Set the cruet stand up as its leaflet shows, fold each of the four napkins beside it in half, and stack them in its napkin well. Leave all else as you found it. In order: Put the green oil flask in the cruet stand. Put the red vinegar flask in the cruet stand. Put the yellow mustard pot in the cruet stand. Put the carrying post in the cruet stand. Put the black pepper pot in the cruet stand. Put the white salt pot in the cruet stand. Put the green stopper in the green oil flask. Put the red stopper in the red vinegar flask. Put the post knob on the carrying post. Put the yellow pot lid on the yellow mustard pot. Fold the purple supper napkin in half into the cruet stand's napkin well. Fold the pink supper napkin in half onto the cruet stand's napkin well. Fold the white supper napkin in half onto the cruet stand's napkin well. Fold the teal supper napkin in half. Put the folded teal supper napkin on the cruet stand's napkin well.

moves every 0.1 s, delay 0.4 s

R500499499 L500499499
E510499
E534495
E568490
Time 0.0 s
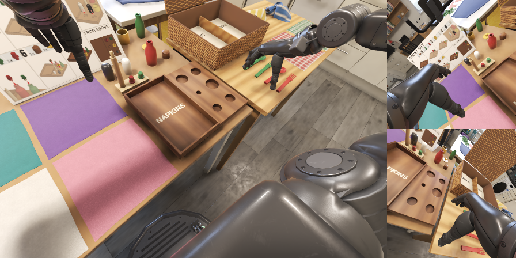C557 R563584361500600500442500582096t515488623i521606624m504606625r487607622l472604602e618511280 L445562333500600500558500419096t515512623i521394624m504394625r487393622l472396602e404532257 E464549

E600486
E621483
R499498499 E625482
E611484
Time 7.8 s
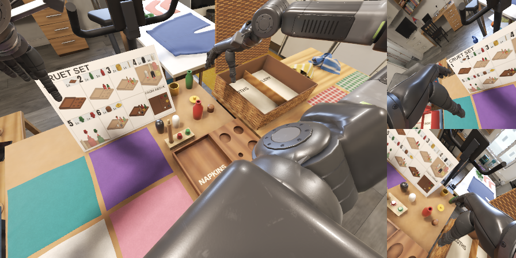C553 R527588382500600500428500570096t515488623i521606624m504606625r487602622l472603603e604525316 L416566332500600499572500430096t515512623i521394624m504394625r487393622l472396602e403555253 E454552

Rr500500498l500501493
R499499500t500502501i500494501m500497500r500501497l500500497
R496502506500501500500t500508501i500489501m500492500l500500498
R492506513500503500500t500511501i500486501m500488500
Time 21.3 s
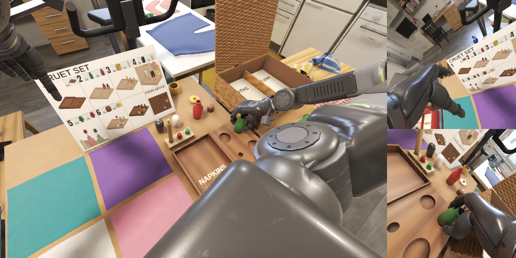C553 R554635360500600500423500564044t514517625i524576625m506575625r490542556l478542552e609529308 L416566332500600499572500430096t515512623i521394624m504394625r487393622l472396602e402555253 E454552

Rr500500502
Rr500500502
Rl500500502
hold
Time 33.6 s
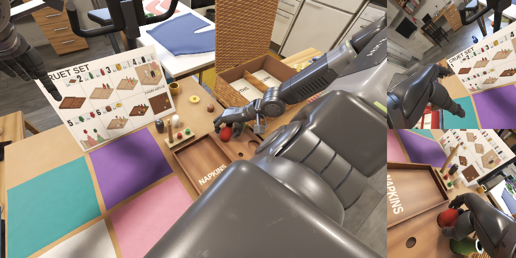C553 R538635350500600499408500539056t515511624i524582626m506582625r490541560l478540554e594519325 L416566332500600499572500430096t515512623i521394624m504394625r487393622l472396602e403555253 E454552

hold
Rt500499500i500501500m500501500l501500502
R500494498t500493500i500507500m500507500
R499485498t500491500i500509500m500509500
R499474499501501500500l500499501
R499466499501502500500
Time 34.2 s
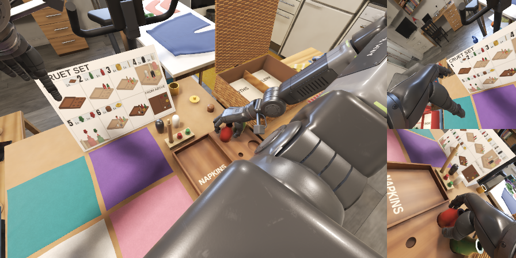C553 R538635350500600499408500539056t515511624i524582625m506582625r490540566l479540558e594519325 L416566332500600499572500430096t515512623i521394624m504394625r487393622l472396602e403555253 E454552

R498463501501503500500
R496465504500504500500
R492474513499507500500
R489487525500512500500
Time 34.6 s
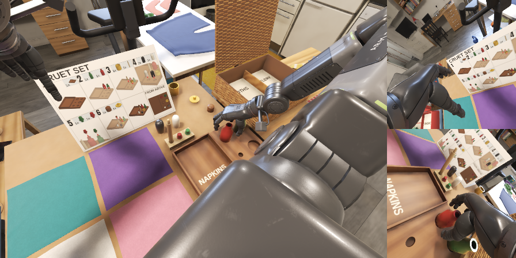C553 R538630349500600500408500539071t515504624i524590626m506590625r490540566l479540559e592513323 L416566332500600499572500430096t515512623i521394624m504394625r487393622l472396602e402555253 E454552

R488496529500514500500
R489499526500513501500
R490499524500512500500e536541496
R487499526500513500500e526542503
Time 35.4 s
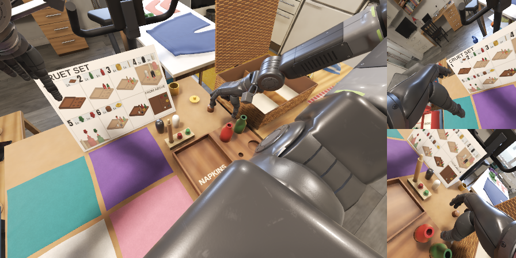C553 R532616363500600499421500561074t515502624i524591626m506591625r490540566l479539560e595511318 L416566332500600499572500430096t515512623i521394624m504394625r487393622l472396602e403555253 E454552

R478502533501511500500
R473503532
R469504531500502500500
R467505530
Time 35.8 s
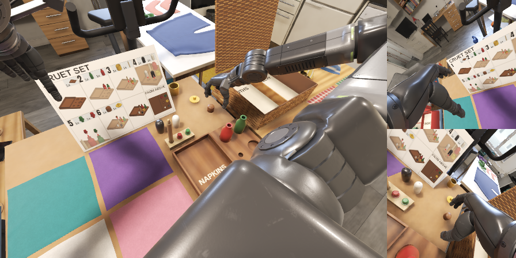C553 R526616378500600500437500577074t515502624i524591626m506591625r490540566l479539560e599527323 L416566332500600499572500430096t515512623i521394624m504394625r487393622l472396602e403555253 E454552

R466506530
R466505530
R465505530
R466505530
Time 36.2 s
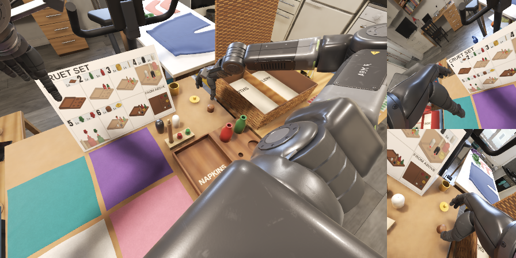C553 R516618392500600500445500583074t515502624i524591626m506591625r490540566l479539560e594544333 L416566332500600499572500430096t515512623i521394624m504394625r487393622l472396602e403555253 E454552

R466505530
R467505530
R467506530
R472512524
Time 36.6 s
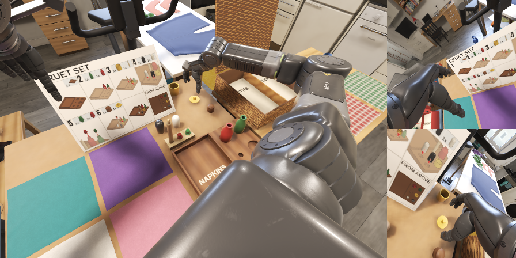C553 R502621405500600499445500583074t515502624i524591626m506591625r490540566l479539560e581565342 L416566332500600499572500430096t515512623i521394624m504394625r487393622l472396602e403555253 E454552

R479518517
R487520510
R492518505
R497512501
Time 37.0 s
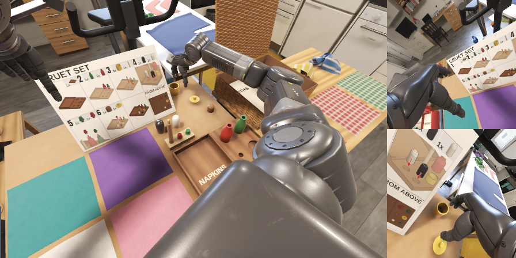C553 R487623418500600499445501583074t515502624i524591626m506591625r490540566l479539560e562577348 L416566332500600499572500430096t515512623i521394624m504394625r487393622l472396602e403555253 E454552

hold
R500499499
hold
hold
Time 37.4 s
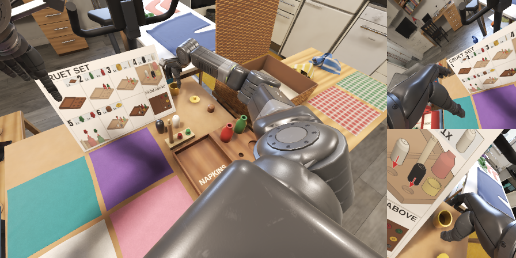C553 R481632423500600500445500583074t515502624i524591626m506591625r490540566l479539560e551581349 L417566332500600499572499430096t515512623i521394624m504394625r487393622l472396602e403555253 E454552

hold
hold
R500497498
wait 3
R500502499
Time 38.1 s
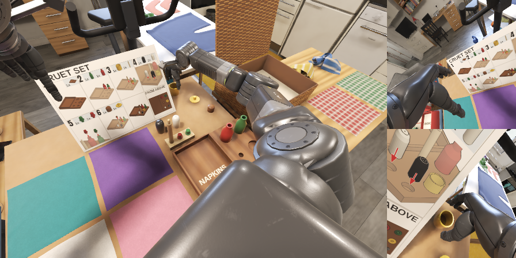C553 R481633424500600500445500583074t515502624i524591626m506591625r490540566l479539560e551582349 L417566332500600499572499430096t515512623i521394624m504394625r487393622l472396602e403555253 E454552

R500505499
R500509499e498501500
R501512500
R501514500
R500514499t500503500i500498500m500497500
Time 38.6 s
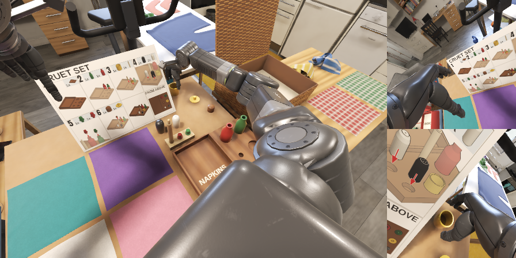C553 R481633424500600500445500583074t515502624i524591626m506591625r490540566l479539560e551582349 L417566332500600499572499430096t515512623i521394624m504394625r487393622l472396602e403555253 E454552

R500510500t500505500i500496500m500495500
R501507499i500496500
Rt500504500i500498500m500498500
R500500499t500511500i500495500m500495500r500500498l500501498
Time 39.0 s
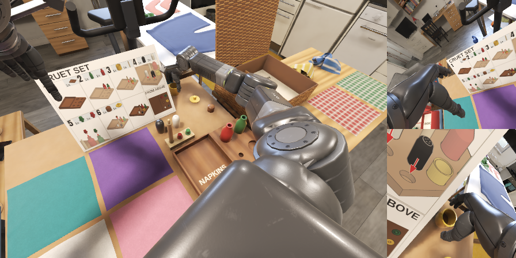C553 R481639424500600500445500583074t515502624i524591626m506591625r490540566l479539560e550583348 L417566332500600499572499430096t515512623i521394624m504394625r487393622l472396602e403555253 E454552

Rt500502500i500499500m500498500r500500499l500501500
Rt500508500i500495500m500495500r500500498l500500499
Rt500501500r500500501l500500501
Rt500503500i500495500m500495500
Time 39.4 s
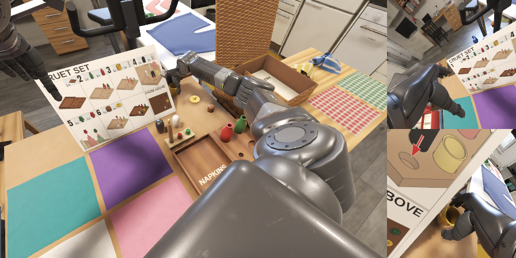C553 R481643424500600500445500583065t515507624i524587625m506587625r490540566l479539560e549584348 L417566332500600499572499430096t515512623i521394624m504394625r487393622l472396602e403555253 E454552

Rt500503500i500495500m500495500
Ri500495500m500495500
Rt500504500i500495500m500495500
Rt500500499i500499500m500499500
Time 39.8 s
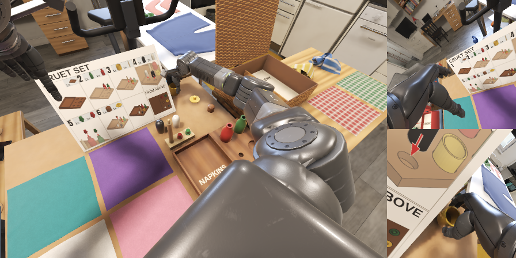C553 R481643424500600500445500583053t515514625i524583626m506582625r490540565l478539559e549584348 L417566332500600499572499430096t515512623i521394624m504394625r487393622l472396602e403555253 E454552

Rt501509499i500496500m500496499r500500499l501500499
Rt501519497i499492499m500493498r500500497l501500497
Rt502524495i499489498m500490497
Rm500490497r500500497
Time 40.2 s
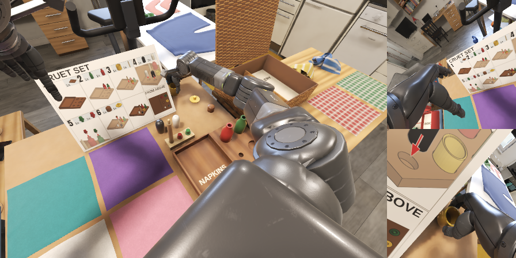C553 R481643424500600500445500583047t515515625i524578626m506577626r490540566l478539560e549584348 L417566332500600499572499430096t515512623i521394624m504394625r487393622l472396602e403555253 E454552

Rt501524495i499487498m500487497r500500497l500500498
Rt501523495l500500498
Rr500500497l500500498
Rr500500497l501501498
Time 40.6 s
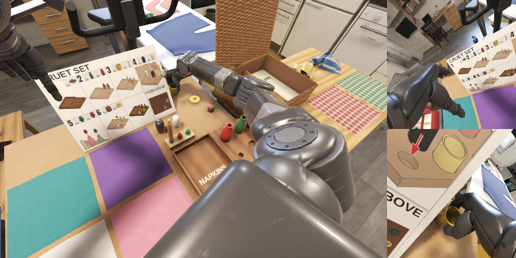C553 R481643424500600500445500583044t515518624i524577625m506577625r490540563l479540557e549584348 L417566332500600499572499430096t515512623i521394624m504394625r487393622l472396602e403555253 E454552

R501494498
R502486498i498488498r500501497l500501498
R504476497
R505468496
R510465493r499501499l500501498
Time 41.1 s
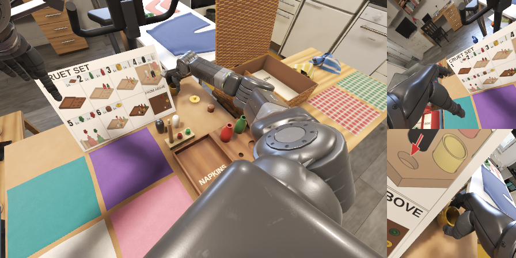C553 R481643424500600500445500583044t515517624i524577626m506577625r490540560l479540554e549584348 L417566332500600499572499430096t515512623i521394624m504394625r487393622l472396602e403555253 E454552

R516467488500499499500
R524472482
R530479477500498500500r500502499
R533482474500497500500
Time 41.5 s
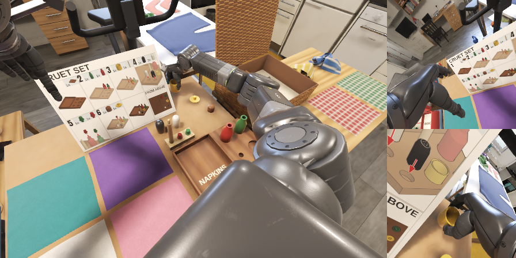C553 R482635423500600500445500583044t515517624i524577626m506577625r491541557l479541552e552582348 L417566332500600499572499430096t515512623i521394624m504394625r487393622l472396602e403555253 E454552

R534483473500497500500
R534483473499497500500
R533483473499496500500
R533482473
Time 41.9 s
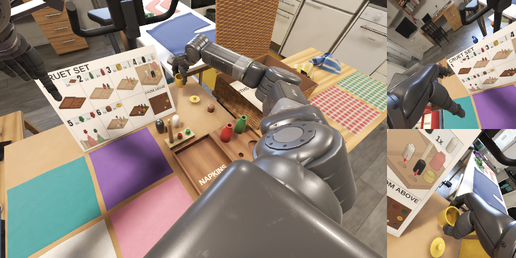C553 R491624417500600501444500583044t515517624i524577626m506577625r490542556l478542551e566575347 L417566332500600499572499430096t515512623i521394624m504394625r487393622l472396602e403555253 E454552

R533482474500497500500
R533483474500497500500
R533485472499496500500e523448475
R532488470499495500500e518450473
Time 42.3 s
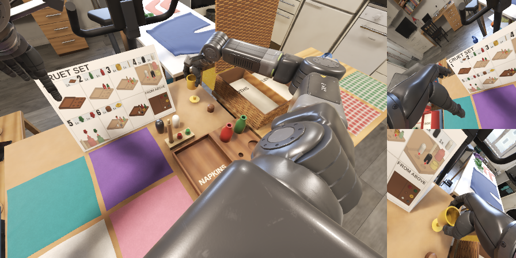C553 R505617406501600501440500580044t515517624i524577626m506577625r490543556l478542551e583563341 L416566332500600499572499430096t515512623i521394624m504394625r487393622l472396602e403555253 E454552

R531492468500493501500e514455472
R530496466500491500500e511461472
R528497465500491500500e512471471
R527498465499491500500
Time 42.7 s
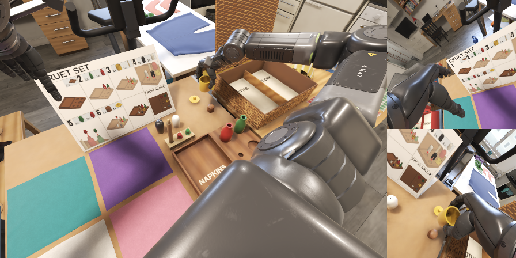C553 R519611396501600501436500577044t515517624i524577626m506577625r490543556l478542551e595541332 L416566332500600499572499430096t515512623i521394624m504394625r487393622l472396602e403555253 E454552

R528499465499490500500
R528499465499490500500
R528499465500490500500
R528498464500490499500
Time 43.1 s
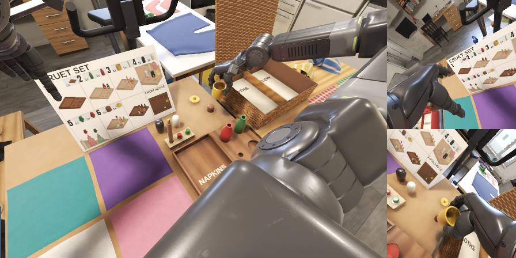C553 R532609382500600501428499569044t515517624i524577626m506577625r490543556l478542551e601524320 L416566332500600499572499430096t515512623i521394624m504394625r487393622l472396602e403555253 E454552

R528498464500490499500
R528498465499490499500
R527499466499490500500
R528499466499490500500
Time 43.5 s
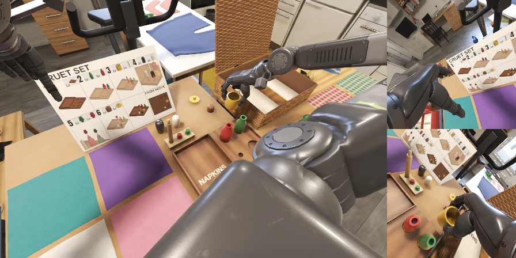C553 R544609368500600501419499559044t515517624i524577626m506577625r490543556l478542551e608522305 L416566332500600499572499430096t515512623i521394624m504394625r487393622l472396602e403555253 E454552

R528498465500490499500
R525503469500491499500
R519511476499493499500
R512523485499496499500
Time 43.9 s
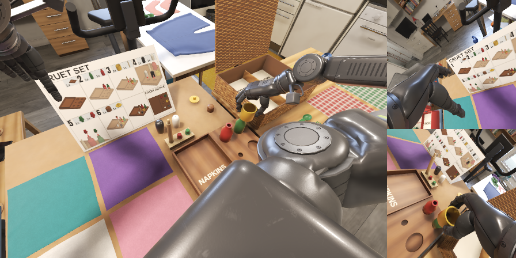C553 R555609353500600501412500547044t515517624i524577626m506577625r490543556l478542551e615527286 L416566332500600499572500430096t515512623i521394624m504394625r487393622l472396602e402555253 E454552

R505534494
R501540500
R499538502
R499532501500500500500
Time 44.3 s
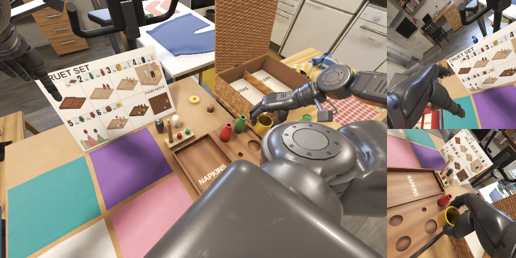C553 R566611341500600501406500535044t515517624i524577626m506577625r490543556l478542551e617532271 L416566333500600500572500430096t515512623i521394624m504394625r487393622l472396602e402555254 E454552

R499524500
R499515500
hold
hold
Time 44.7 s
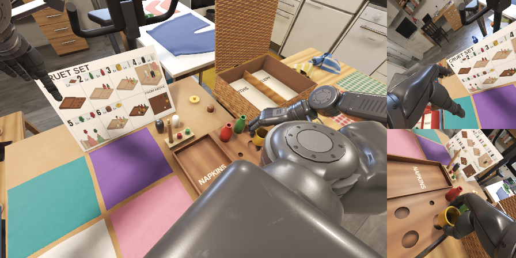C553 R567627339500600500406500534044t515518624i524577626m506577625r490543556l478542551e618539274 L416566333500600499572500430096t515512623i521394624m504394625r487393622l472396602e402555253 E454552

hold
hold
hold
R498499500
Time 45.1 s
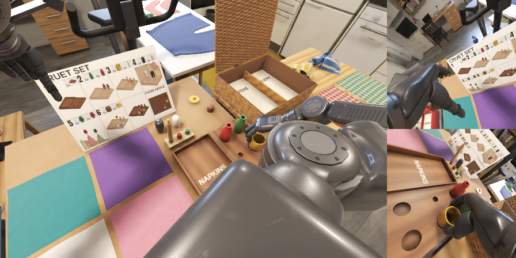C553 R567635340500600500406500534044t515517624i524577626m506577625r490543556l478542551e619543277 L416566332500600500572500430096t515512623i521394624m504394625r487393622l472396602e402555253 E454552

hold
R498499500
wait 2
R499499501
R499500502
R499501502
R499501501
R499502500
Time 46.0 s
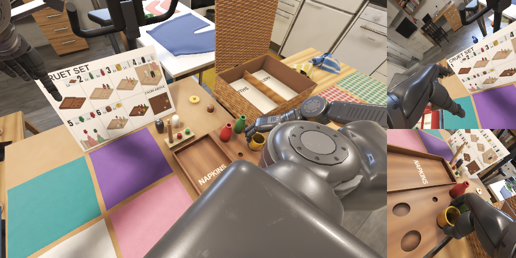C553 R567635340500600500406500534044t515518624i524577626m506577625r490543556l478542551e619543277 L416566332500600499572500430096t515512623i521394624m504394625r487393622l472396602e402555253 E454552

R499503499
R500503499
R500503500
R499504500
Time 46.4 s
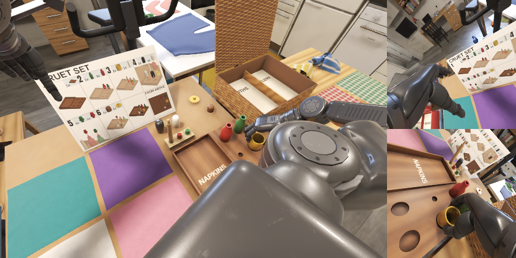C553 R567635341500600500406500534044t515518624i524577626m506577625r490543556l478542551e619543278 L416566332500600499572500430096t515512623i521394624m504394625r487393622l472396602e402555253 E454552

R498504500
R499503500
R499503499
R499503499
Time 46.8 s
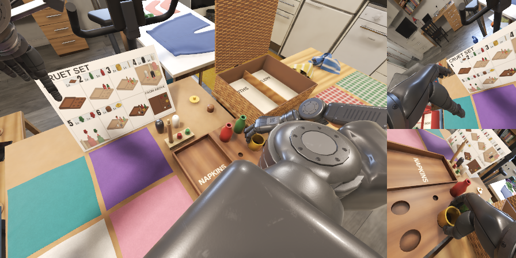C553 R567637340500600500406500534044t515517624i524577626m506577625r490543556l478542551e619544279 L416566332500600500572500430096t515512623i521394624m504394625r487393622l472396602e402555253 E454552

R499503500
R499504500
R499504500
R499498500
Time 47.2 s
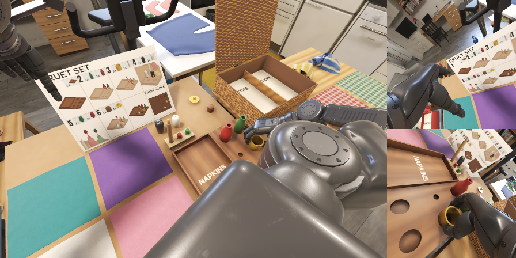C553 R567639340500600500406500534044t515518624i524577626m506577625r490543556l478542551e619545279 L416566332500600499572500430096t515512623i521394624m504394625r487393622l472396602e402555253 E454552

hold
R499499500
hold
hold
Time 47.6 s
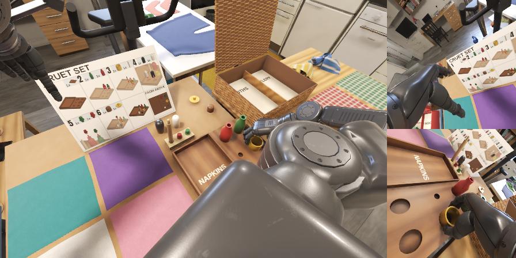C553 R567640341500600500406500534044t515517624i524576625m506576625r490543556l478542551e619546280 L416566333500600500572500430096t515512623i521394624m504394625r487393622l472396602e402555254 E454552

Rt503524495
Rt502516498i499492499m500492498
Rt500504500i500498500m500498500
Rt499499500i500501500m500501500
Rt499499500i500502500m500502500
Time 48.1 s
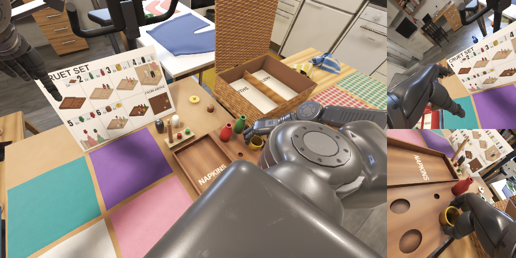C553 R567640341500600500406500534044t515517624i524576625m506576625r490543556l478542551e619546280 L416566332500600499572500430096t515512623i521394624m504394625r487393622l472396602e402555253 E454552

Rt500499500i500502500m500502500
Rt500498500i500503500m500503500
Rt500493500i500506500m500506500r500499502l500499501
Rt500494500r500497503l500498505
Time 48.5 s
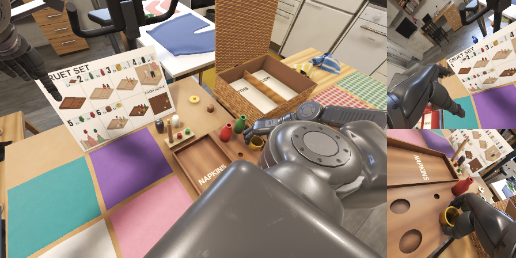C553 R567640341500600500406500534046t515515625i524577626m506577626r490543556l478542551e619546280 L416566332500600500572500430096t515512623i521394624m504394625r487393622l472396602e402555253 E454552

Rt500496500r500499505l500499504
Rr500499503l501498504
R499497500r500501505l501499504
R499491500r500499505l501499504
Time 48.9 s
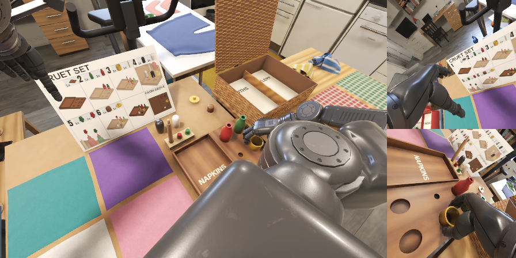C553 R567640340500600500406500534056t515511625i524582626m506582626r490542557l478541551e619546280 L416566332500600500572500430096t515512623i521394624m504394625r487393622l472396602e402555253 E454552

R499482499r500499505
R499470499l500500502
R498462499
R497459499
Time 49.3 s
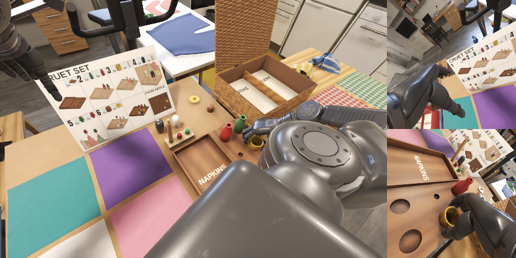C553 R567640341500600500406500534060t515509625i524584626m506584626r490541562l479539557e619546280 L416566332500600499572500430096t515512623i521394624m504394625r487393622l472396602e402555253 E454552

R496460498
R495460498
R494463498
R495471498
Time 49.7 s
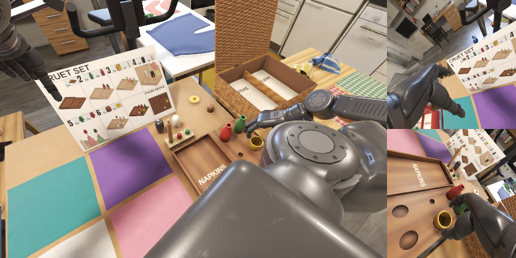C553 R567627340500600500406500534060t515509625i524584626m506584626r490540566l479539559e619540276 L416566332500600500572500430096t515512623i521394624m504394625r487393622l472396602e402555253 E454552

R496480499
hold
R499497500
hold
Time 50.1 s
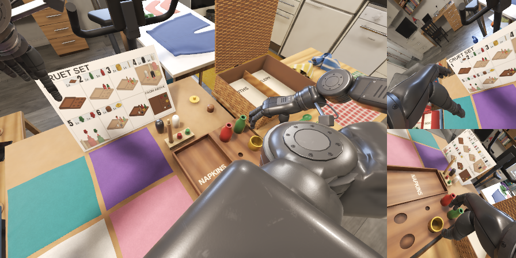C553 R565611340500600500406500534060t515509625i524584626m506584626r490540566l479539560e617533270 L416566333500600499572500430096t515512623i521394624m504394625r487393622l472396602e402555253 E454552

R499499500
B498501499
B491506492
B478514481
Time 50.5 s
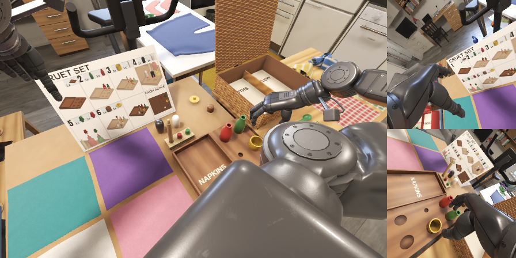C553 R565608339500600500406500534060t515509625i524584626m506584626r490540566l479539560e617531268 L416566333500600499572500430096t515512623i521394624m504394625r487393622l472396602e402555253 E454552

B465522470
B456528462
B452531459
B453530459
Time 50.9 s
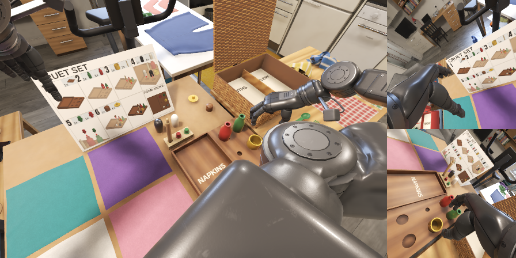C554 R565608339500600499406501534060t515509625i524584626m506584626r490540566l479539560e617531268 L416566332500600499572499430096t515512623i521394624m504394625r487393622l472396602e402555252 E454552

B460525465
B470519473
B484510485
hold
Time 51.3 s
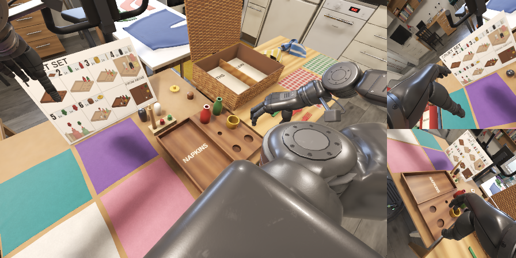C553 R565607339500600500406500534060t515509625i524584626m506584626r490540566l479539560e615531272 L416565332500600500572500430096t515512623i521394624m504394625r487393622l472396602e400555255 E454552

hold
hold
hold
hold
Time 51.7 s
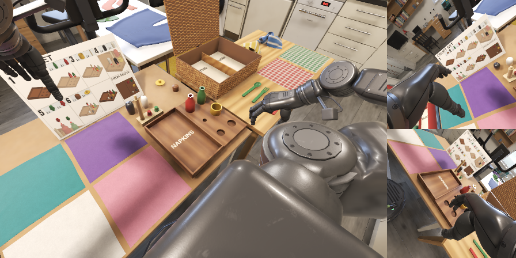C553 R564608341500600500406500534060t515509625i524584626m506584626r490540566l479539560e616532272 L416565334500600500572500430096t515512623i521394624m504394625r487393622l472396602e402555256 E454552

hold
hold
hold
hold
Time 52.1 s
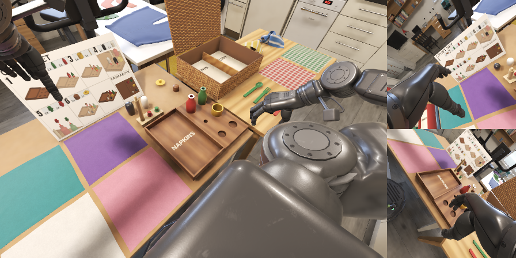C553 R565608339500600500406500534060t515509625i524584626m506584626r490540566l479539560e617532268 L416566332500600499572500430096t515512623i521394624m504394625r487393622l472396602e403555253 E454552

hold
R490498502500501500500t500502500i500498500m500497500
R481497504t500504500i500495500m500495500
R472497507500502500500m500495500
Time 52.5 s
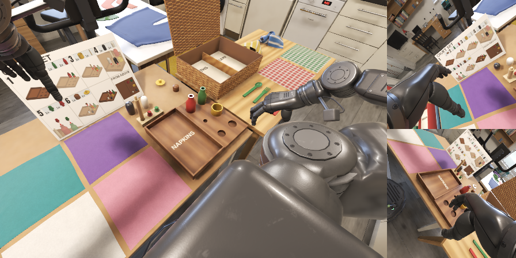C553 R565608339500600500406500534060t515509625i524584626m506584626r490540566l479539560e617532268 L416566333500600500572500430096t515512623i521394624m504394625r487393622l472396602e402555253 E454552

R465497509500503500500t500504500i500495500m500495500
R459496512500503500500t500504500
R456495513500503500500t500504500
R454496513501504500500i500498499m500498499
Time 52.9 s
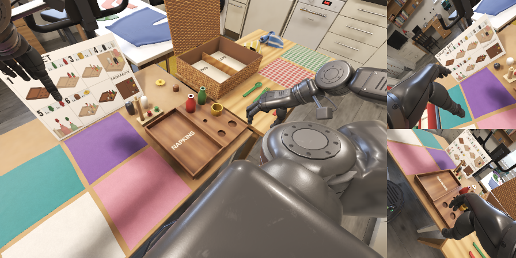C553 R560607341500600500406500535055t515511625i524581626m506581626r490540566l479539560e617530271 L416566333500600500572500430096t515512623i521394624m504394625r487393622l472396602e402555254 E454552

R453496512501504500500t501509499i499494499m500495499r500501498l500501498
R453496511500503500500t500501500i499500500m500501500r499500500l501500500
R454495512500503500500t500499500i500501501
R454495512500504501500r500500501l500500501
